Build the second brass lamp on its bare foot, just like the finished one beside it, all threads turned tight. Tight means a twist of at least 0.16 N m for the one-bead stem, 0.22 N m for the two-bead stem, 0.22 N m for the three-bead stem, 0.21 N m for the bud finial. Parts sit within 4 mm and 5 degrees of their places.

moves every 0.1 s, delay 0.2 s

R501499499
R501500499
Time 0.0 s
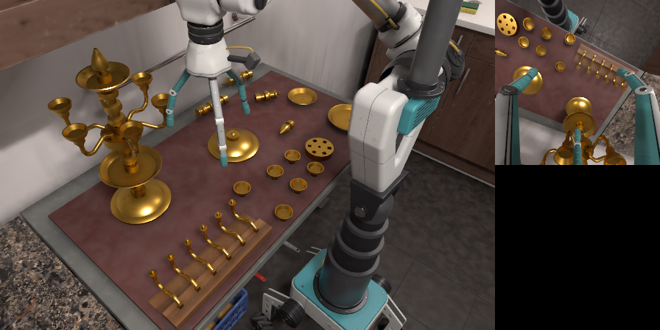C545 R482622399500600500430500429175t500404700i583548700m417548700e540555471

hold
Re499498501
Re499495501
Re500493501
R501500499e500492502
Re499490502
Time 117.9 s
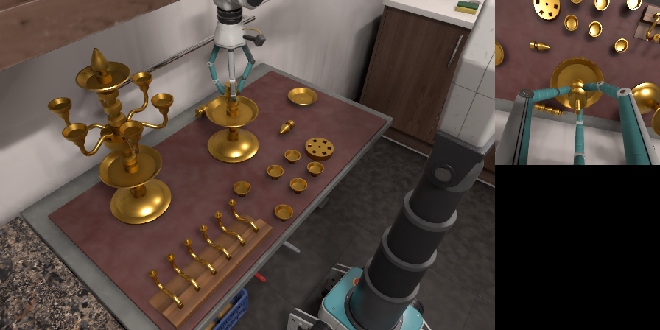C545 R489644467499600500416499446031t500478698i522507699m485515699e575552497

Rt500499500i501500500m500501500
Rt500499500m499501500
Rt500498500i501501500m498501500
Rt500498500i501501500
Rt500495500i503503500m494502500
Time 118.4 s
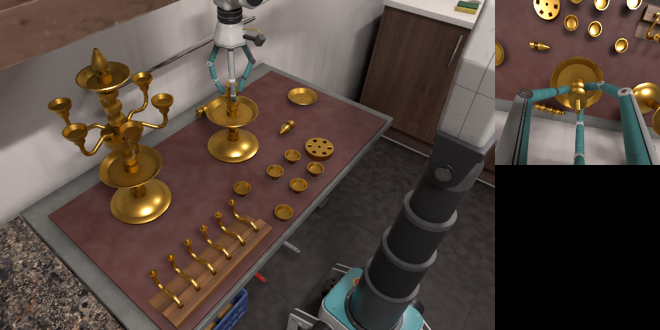C545 R489643467499600500416500446037t500475698i525508699m483517699e575552497

Rt500489500i508508500m488503500
Rt500486501i510510500m484504500
Ri508509500
Ri504505500
hold
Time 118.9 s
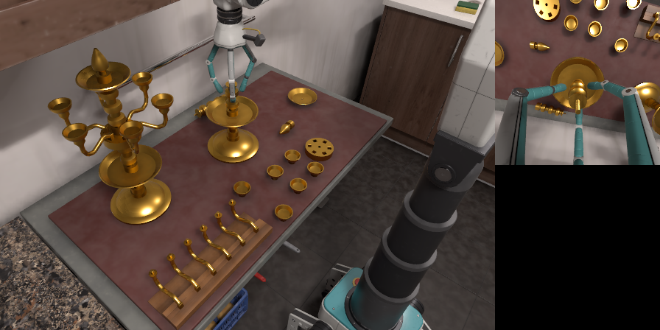C545 R489643467500600500415500447062t500462699i533517699m469520699e574552497

R501498498m499500500
R501488498
R501475499
R500456500e503476500
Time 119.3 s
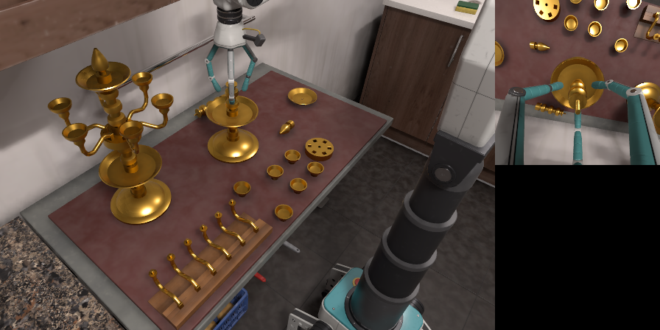C545 R489643467500600500415500447068t500460699i535520699m466521699e574552497

R501443502501502500500e506467500
R503442518502511502500
R507453538503521504500
R509478557504531506500
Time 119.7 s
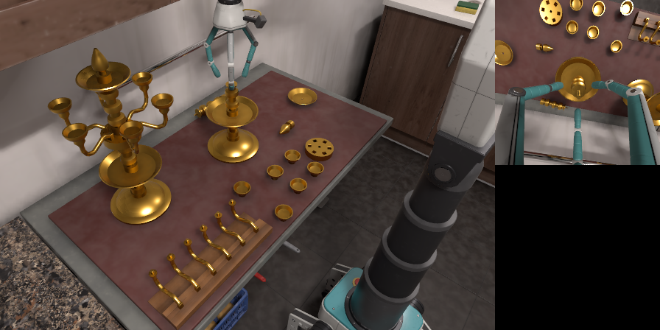C545 R489630468499600500415499448068t500460699i535520699m465521699e576545497

R509503567505536508500
R507526567504538509500e525511522
R504540563504537509500
R500551555503534509500
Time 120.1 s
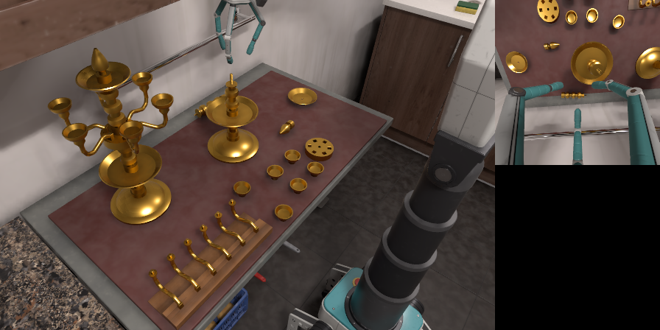C545 R492624489492599507402494484068t500460699i535520699m465521699e586540505

R497558549503533510500
R492564542502532510500e501540505
R487567534502531511500
R480569524501531511500
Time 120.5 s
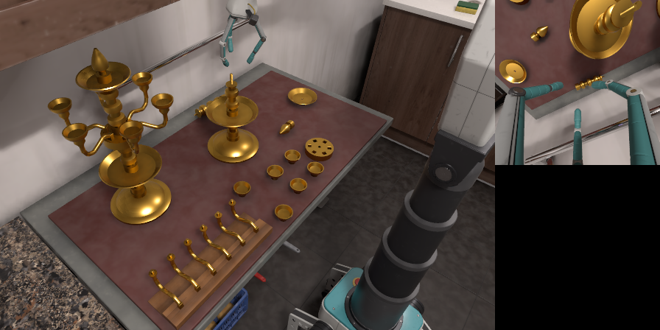C545 R491640506487598513403485518068t500460699i535520699m465521699e589547509

R475570513501530512500e481549485
R469568501500529512500
R465562490500526511500
R466549484500520509500
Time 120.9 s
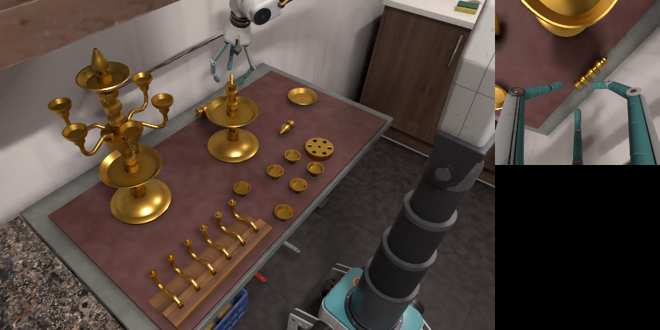C545 R483665515481596520420473553068t500460699i535520699m465521699e584565505

R471536482500513507500
R481520487501507504500
R491510492
hold
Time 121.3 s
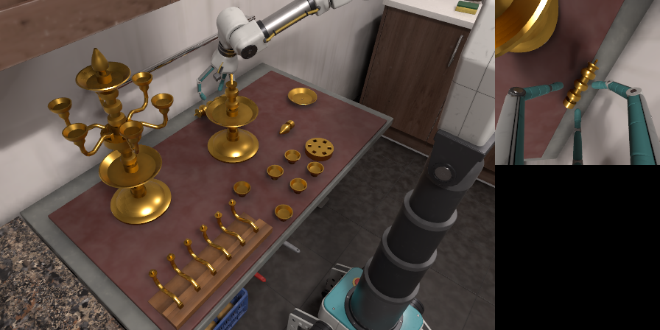C545 R472680511477594524434467567068t500460699i535520699m465521699e576578495

hold
hold
hold
hold
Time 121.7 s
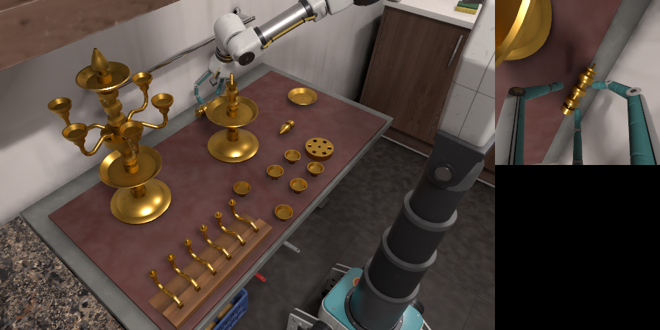C545 R472681510477594524434466568068t500460699i535520699m465521699e575579494

R496505502
R492511507
R489517509
R489518510
R492513506
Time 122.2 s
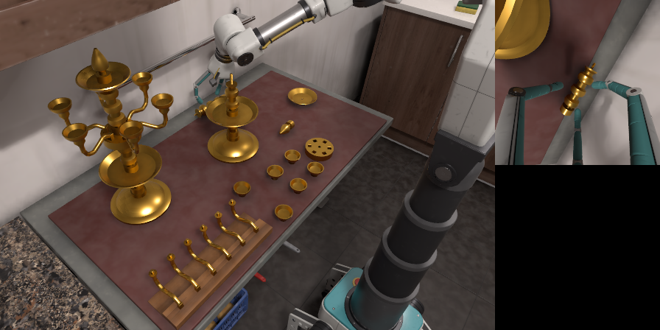C545 R471682511477594524434466567068t500460699i535520699m465521699e574580492

hold
hold
hold
hold
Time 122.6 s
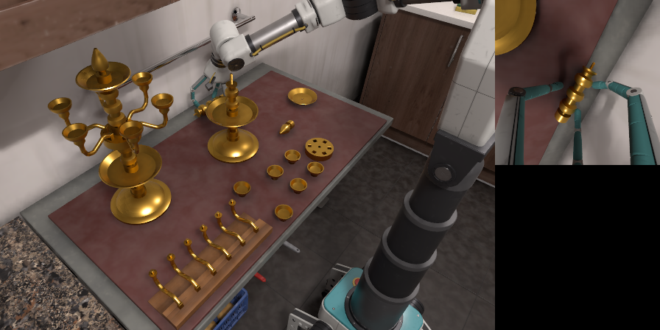C545 R468687514477594524434466568068t500460699i536520699m465521699e570585486

R502490497e502492506
R504483495e505486512
R503484497
R500493500
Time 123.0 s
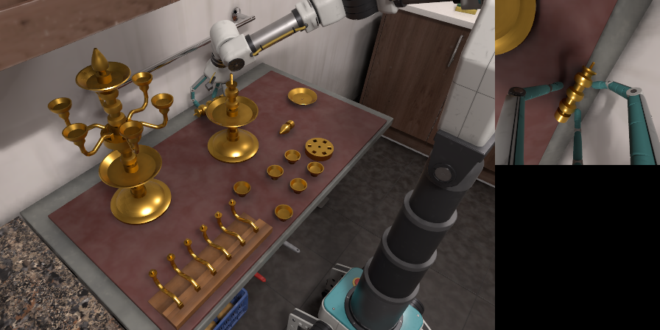C545 R468686514477594524434466567068t500460699i536520699m465521699e570584487

R496506503
R494515503
R496514502
hold
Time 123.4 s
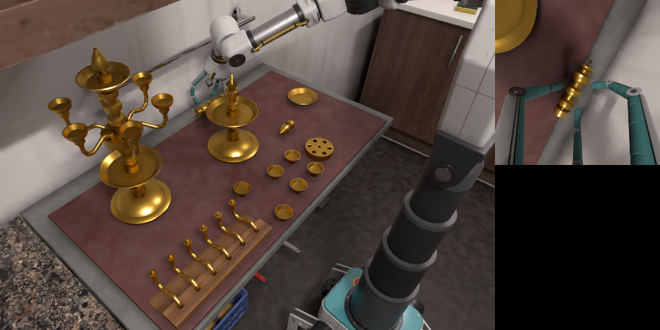C545 R467685514477594524434466567068t500460699i536520699m465521699e571582488

hold
hold
Rt500499500
hold
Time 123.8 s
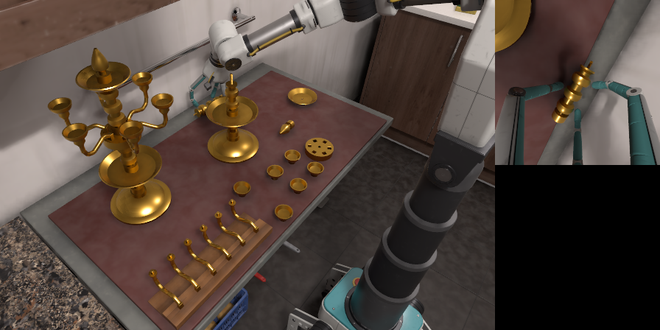C545 R467687515477594524434467568068t500460699i536520699m465521699e569585485

Rt500505500i495498500m504497500
Rt500511500i490495500m509494500
Rt500511500i490494500m510494500
Rt500506500i490494500m510494500
Rt500497500i490494500m510494500
Ri490494500m510494500
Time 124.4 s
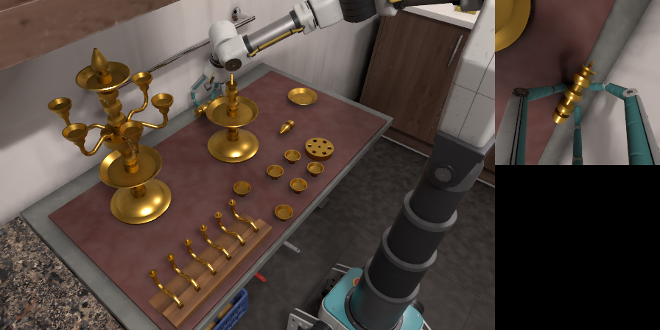C545 R467688515477594524434467568051t500468699i527516699m473516699e569585484

Rt500507499i493496498m506495498
Rt500525494i478487490m522487490
Rt500539487i464479480m536479480
Rt500540485i461476478m538477479
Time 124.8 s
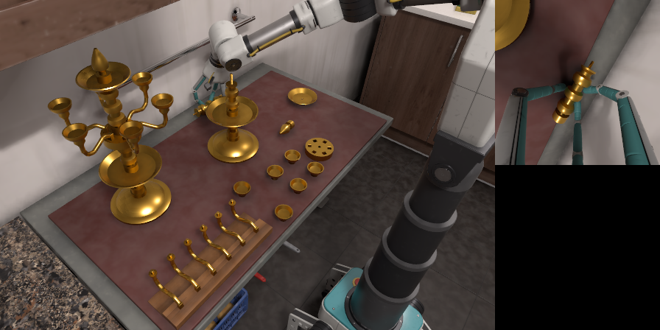C545 R467688515477594524434466568035t500467699i516510699m484510699e569585485

R501493497
R503486495i463474478
R507480491t500537487
R512475487
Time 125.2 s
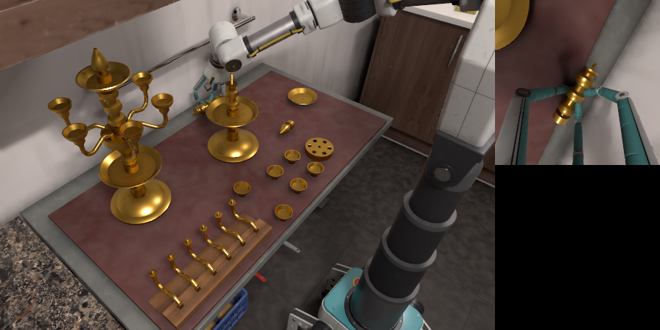C545 R467688515477594524434466568026t500473698i512510697m488509697e569585485

R518477484499504501500
R522478488498510502500e517483525
R524483493497517502500e515488520
R523487499496521503500e512492516
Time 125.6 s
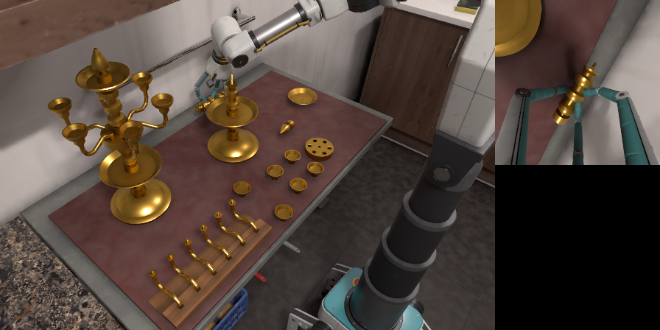C545 R470683512477594525435466568026t500473698i513510697m488509696e573581492

R522491502495523503500e511497513
R522492503495524503500e512498512
R523492504495524502500e511499511
R524492504495525502500e512498511
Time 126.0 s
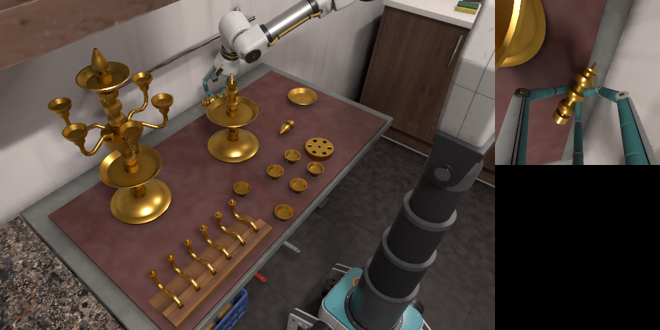C545 R478679512479594526455467583026t500473698i513510697m488509696e580577500

R525491504494524502500e512498512
R526491505494524501500e515498512
R527491505494524501500e517499513
R528492505494524501500e517499513
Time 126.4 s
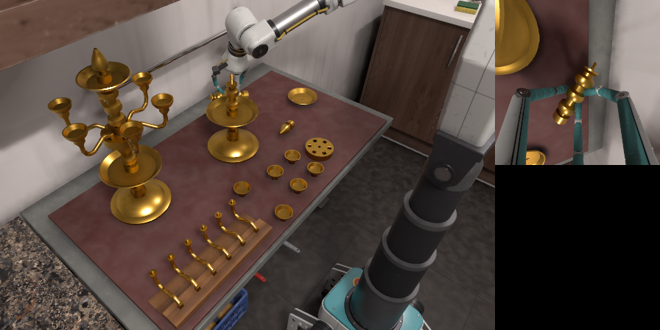C545 R486678514484595525481472594026t500473698i513510697m488509696e585576504

R527493505493524501500e516499512
R527492506493524501500e517499512
R527493506493524500500e517500511
R526495505493524500500e516501510
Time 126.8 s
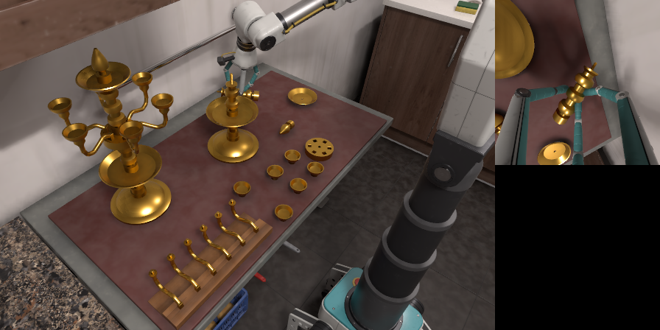C545 R495676516489597521507479598026t500473698i513510697m488509696e591576508

R525496505492523499500e514502508
R524497505492523499500e515501508
R523498505492523499500e514502507
R523501505492524499500i463473478m535476480e512505506
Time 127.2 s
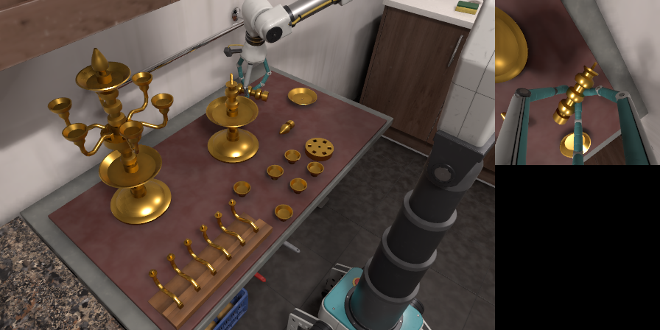C545 R504676518494599515533487593026t500473698i513510697m488509696e597576512

R521503505491524499500e512506505
R520507505491523498500e510507503
R517512504492521498500e507509501
R513518503493516499500e504513499
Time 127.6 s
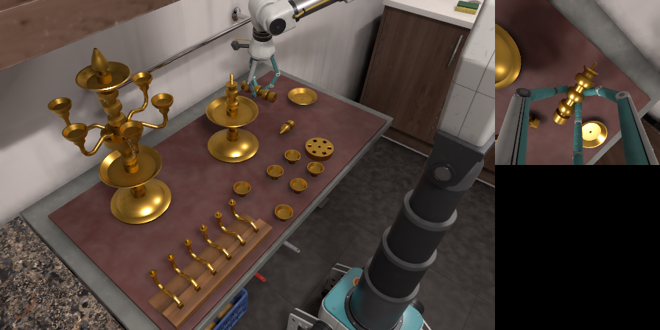C545 R511677520498600507557495582026t500473698i513510697m488509696e602577514

R509518501496511499500e502514497
R505511500e500509498
Re499502499
hold
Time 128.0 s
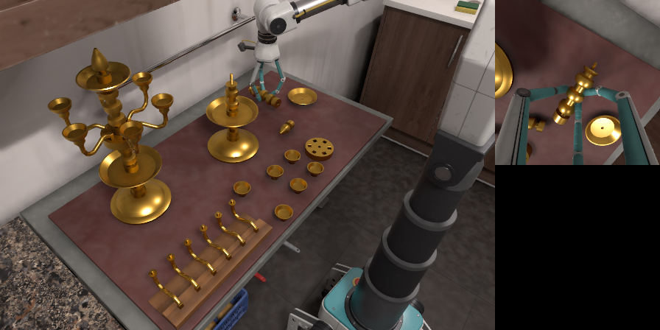C545 R516683521500600500570500571026t500473698i513510697m488509696e603581513

R500496498
hold
hold
hold
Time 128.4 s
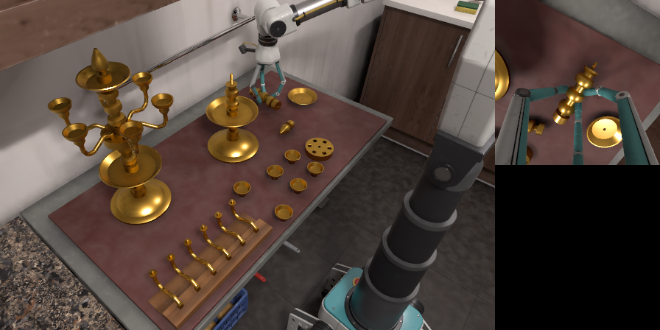C545 R516685521501600500572500570026t500473698i513510697m488509696e603581513

R501500498500500501500
R501503498i464472477m535477480
R501505498501500501500
R500505499501500501500
R500504498
R500503498
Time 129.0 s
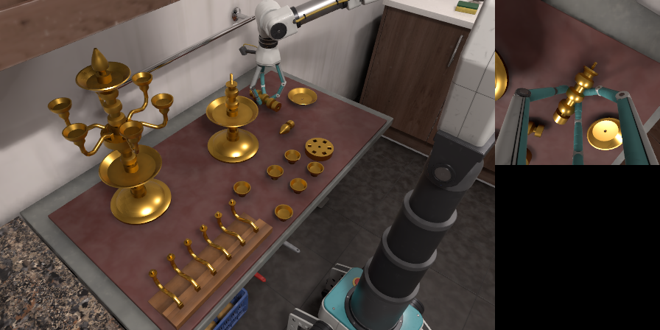C545 R516687521500600500572500570026t500473698i513509697m488509696e603583513

R501501498
hold
hold
hold
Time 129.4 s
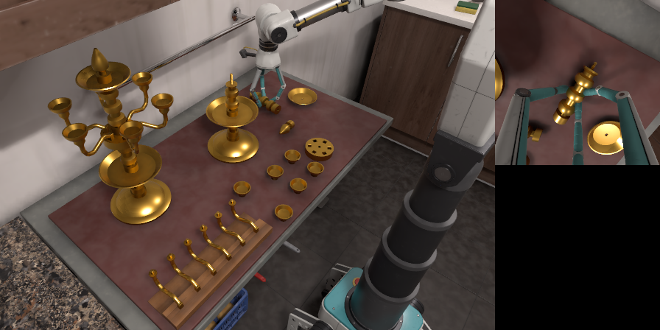C545 R516689521499600500572500570026t500473698i513509697m488509696e603583513

hold
R500499498t500528491i472478485m527482487
Rt500510498i490492496m509494497
Rt500499500i501500500m499500500
Rt500499500i501500500m499500500
Rt500499500i501500500m499500500
Rt500499500i502500500m498501500
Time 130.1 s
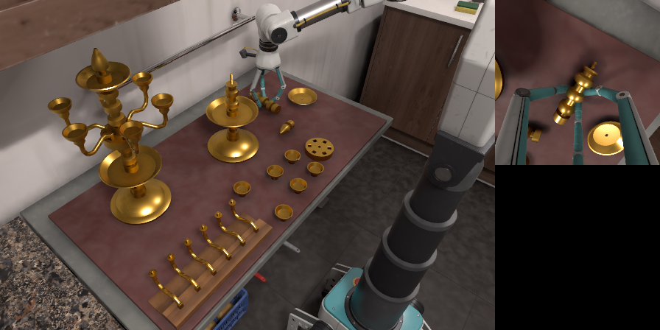C545 R516689521499600500572500570029t500471698i514511697m487510697e603584513

Rt500495500i507503500m493503500
Rt500486500i519509501m480509501
R500498499t500482501i527513501m471513502
Rt500482501i533516500m466516501
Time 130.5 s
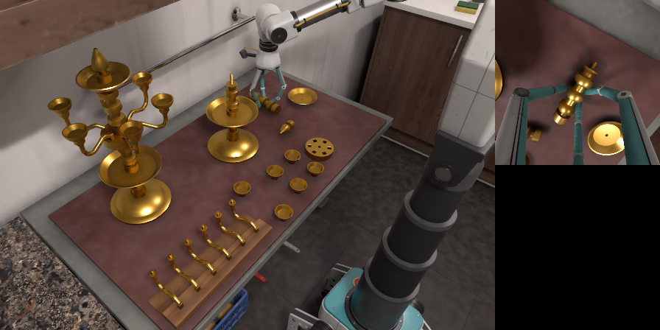C545 R516689521499600500572500570038t500467698i518513697m483512697e603584513

Rt500483501i526513500m475512500
Rt500484500i515508500m488507500
Rt500490500i503502501m498502501
Rt500497500i497499501
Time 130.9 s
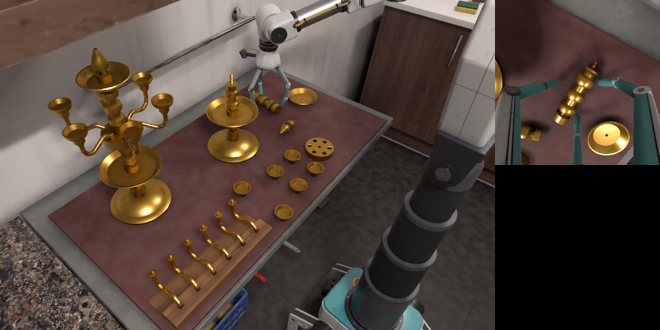C545 R516689521499600500572500570107t500443700i554531698m447530699e603584513

Rt500503500
hold
hold
hold
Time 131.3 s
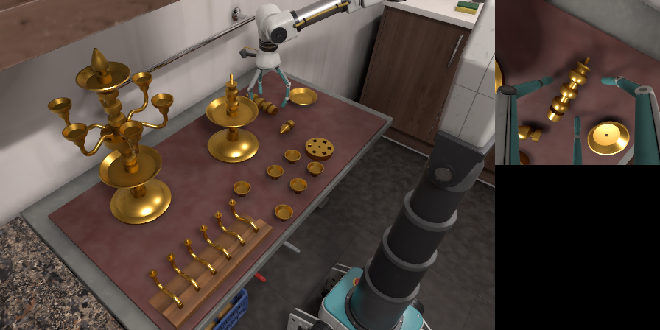C545 R516689521499600500572500570110t500438700i553531699m447531700e603584513

hold
R501498498
R501496498
R501487498
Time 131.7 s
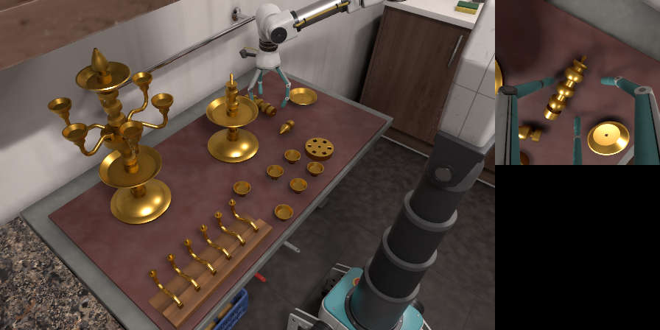C545 R516689521499600500572500570109t500439699i553531700m447530700e603584513

R501476497
R506463490500496500500e511480510
R513455479500491500500e518475514
R524459462500483500500e526476516
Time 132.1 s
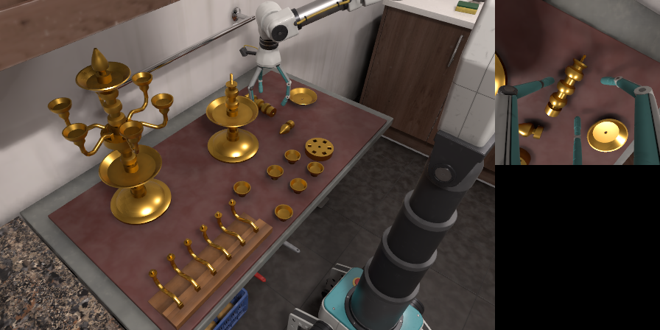C545 R516685520499600500571500570109t500439699i553531700m447530700e605581514

R534469448500477499500e531482515
R541481439500474499500e530490512
R543489435500474499500e527495509
R543496434499475499500e524498507
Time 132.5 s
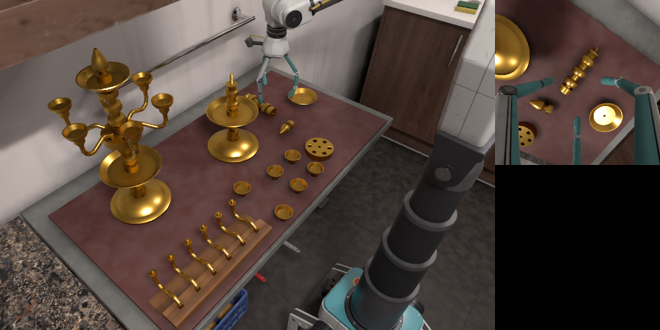C545 R524672509499600501557500582109t500439699i553531700m447531700e614574519

R543501434499476499500e518503504
R543507434499476499500e513506502
R543511435499476499500
R541517437499475499500
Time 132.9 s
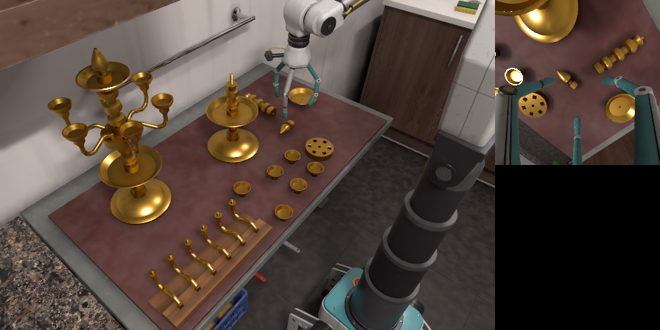C545 R538671487499600501531500595109t500439699i553531700m447530700e620574521

R537522443499475499500
R529524454500478499500
R521523466500483499500e498515496
R512516480500490500500e499508498
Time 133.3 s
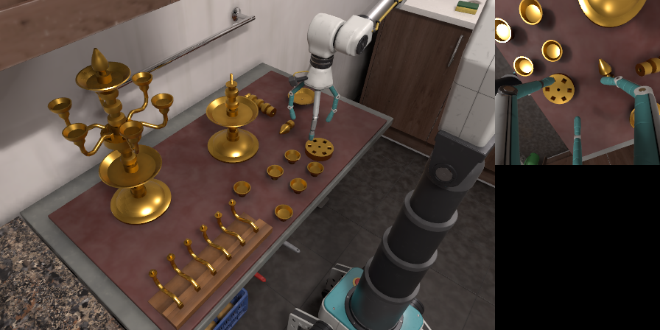C545 R551677468500600500504500600109t500439699i553531700m447530700e621580520

Re501503499
hold
hold
hold
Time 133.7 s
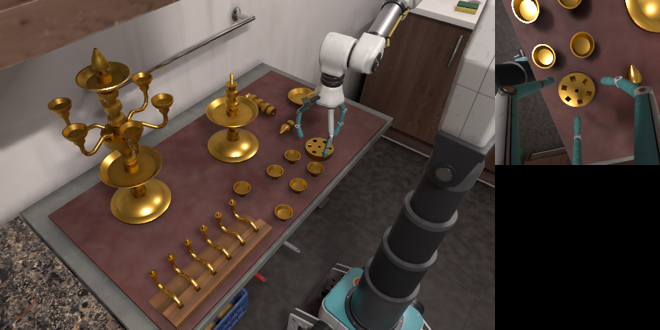C545 R555682461500600500492500600109t500439699i553531700m447530700e620582519

hold
hold
R500506498
R501513498
R501520498
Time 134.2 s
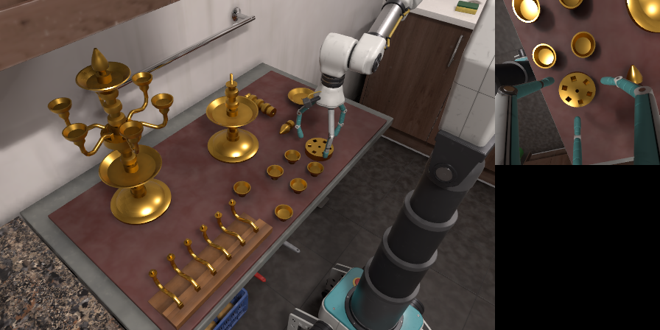C545 R555683461500600500492500600109t500439699i553531700m447530700e620582519

R501521498
R500515499500500500500
hold
hold
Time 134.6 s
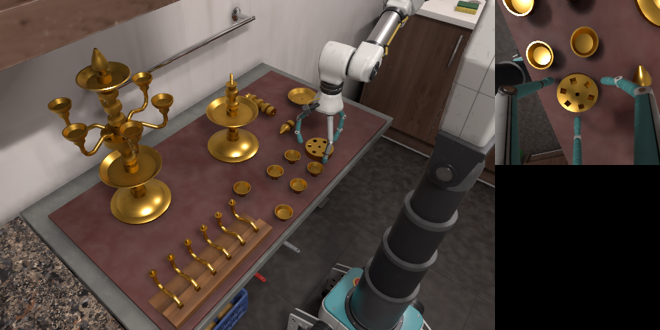C545 R556689461500600500492500600109t500439699i553531700m447530700e620585518

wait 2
Rt500506500i495497500m505497500
Rt500511500i490494500m510494500
Rt500512500i490494500m510494500
Rt500512500i490494500m510494500
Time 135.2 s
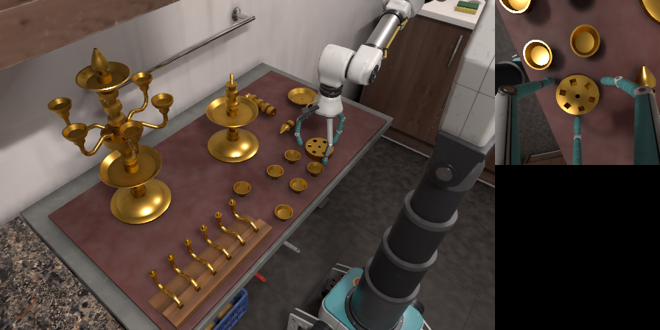C545 R556690461500600500492500600107t500441699i552530700m448530700e620587518

Rt500504500i495497500m505497500
Rt500513498i484491498m516491498
Rt500523496i471483494m528484494
Rt500529494i464478491m534480491
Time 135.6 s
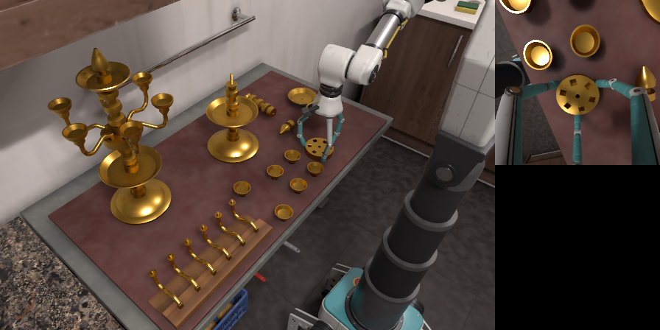C545 R556690461500600500492500600080t500454699i541524700m461523700e620587518

R499492499
R498480499
R491463499500501500500e496478506
R481445499500503500500t500526495e488467506
R471431500500504500500e482460505
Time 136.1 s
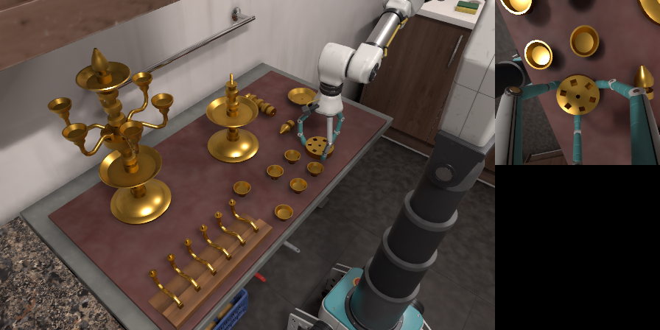C545 R555686462500600500492500600078t500455699i540524700m461523699e620585518

R463426501500506500500e479458503
R458425502500507500500e476459500
R454428503500507500500e473459497
R451430504500508500500e470462493
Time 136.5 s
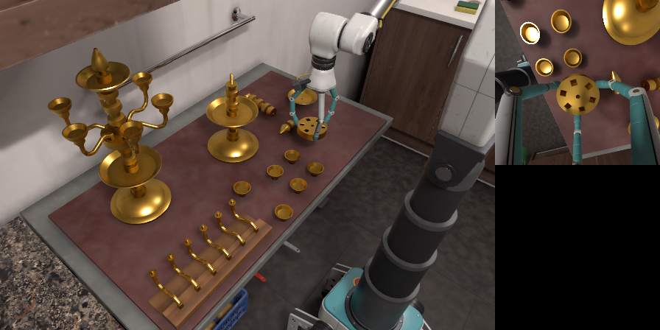C545 R546667462500600500497500600078t500455699i540524700m461523699e615575519

R448432504500508500500e468462490
R446435504500508500500e467467487
R443438505500508500500e465468484
R440441505500509500500
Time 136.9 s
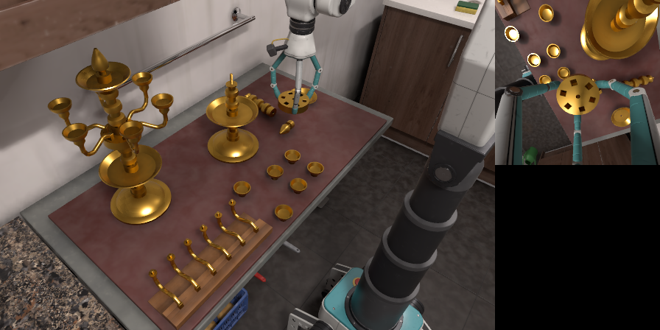C545 R528643464501600499507501600078t500455699i540524700m461523699e602560516

R436445505500509500500
R434453503500510500500
R433462502500511501500t500525495i466478490m533481491
R441476500501510501500
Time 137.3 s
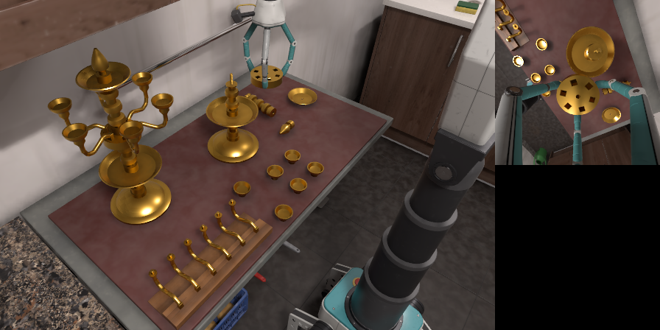C545 R510628466501600499516501599078t500455699i540524700m461523699e592553511

R456493499501507501500e469499474
R474503498e481501483
R488505498
R497501499
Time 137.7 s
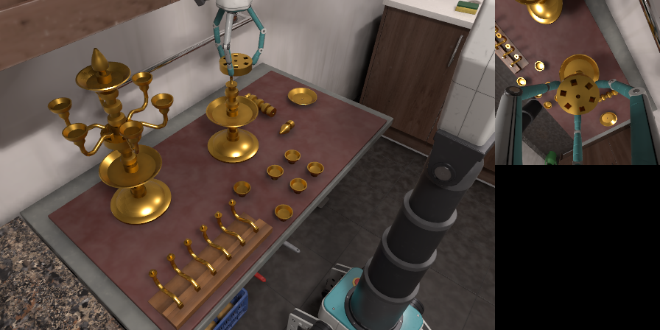C545 R491622467501600499526501597078t500455699i540524699m461523699e578549500

hold
hold
hold
hold
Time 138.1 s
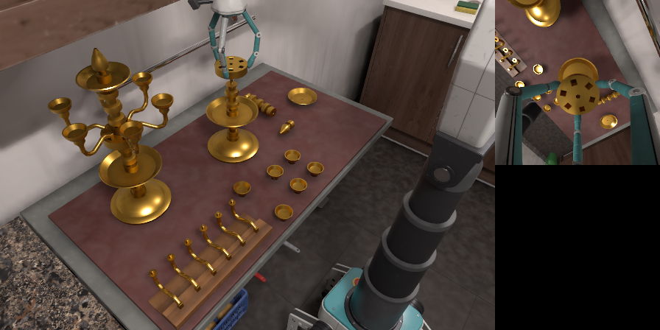C545 R490623467501600499526501597078t500455699i540524699m461523699e576550499

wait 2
R500497496502501501500
R500498496
R500499496
R501499497501500500500
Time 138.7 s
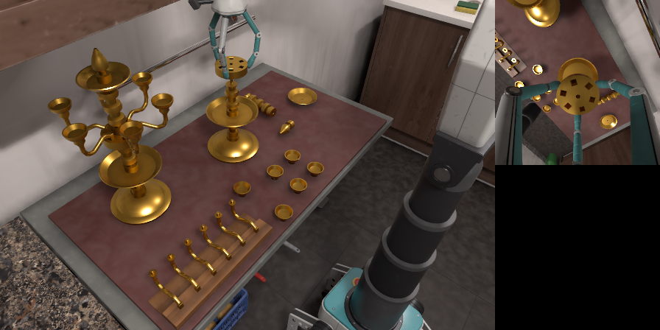C545 R489624467500600500527500596078t500455699i540524699m461523699e576550499

R501501498
R501502498
R501503498
R500503498
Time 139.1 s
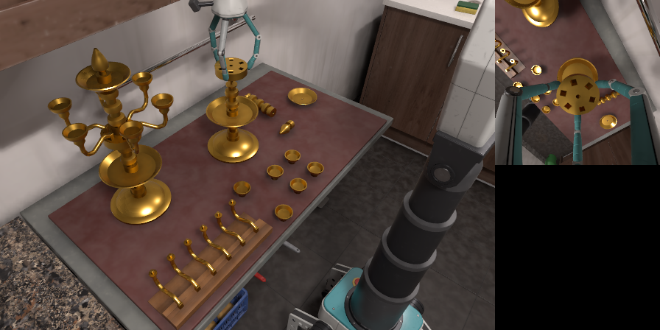C545 R489625467500600501527499596078t500455699i540524699m461523699e576550498

R501503498
R500503498
R501503498
R500503498
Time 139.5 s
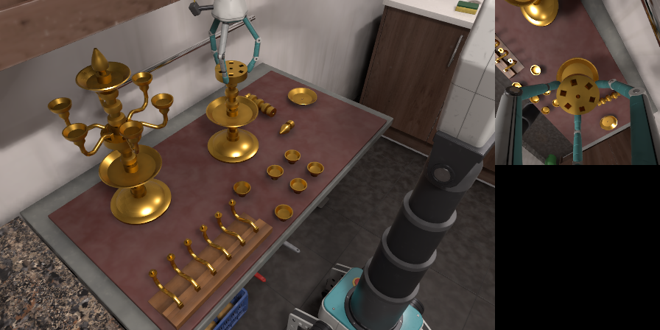C545 R489627467500600501527499596078t500455699i540524699m461523699e576552498

R500503498
R500503498
R501503498
R501503498
